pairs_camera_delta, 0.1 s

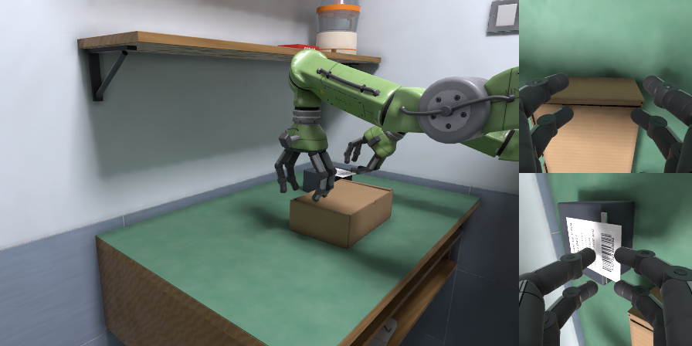R 290 -29 1100, -47 54 70, 45 83 -34, 16, tips 18 -16 147, 18 16 147, -18 16 147, -18 -16 147. L 100 37 815, 0 97 26, -76 -17 62, 69, tips 18 43 147, 18 -42 147, -18 -41 147, -18 35 147. Base. Camera 366, 1 -97 -26

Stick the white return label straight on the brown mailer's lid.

R: grip=-1 thumb thumb_x=+0 thumb_y=+0 thumb_z=+1 index index_x=+0 index_y=+0 index_z=+0 middle middle_x=+0 middle_y=+0 middle_z=+1 ring ring_x=+0 ring_y=+0 ring_z=+0 | L: grip=-9 thumb thumb_x=+0 thumb_y=-5 thumb_z=+0 index index_x=+0 index_y=+5 index_z=+0 middle middle_x=+0 middle_y=+5 middle_z=+0 ring ring_x=+0 ring_y=-5 ring_z=+0 | base forward=+0 left=+0 turn_left=+0.0
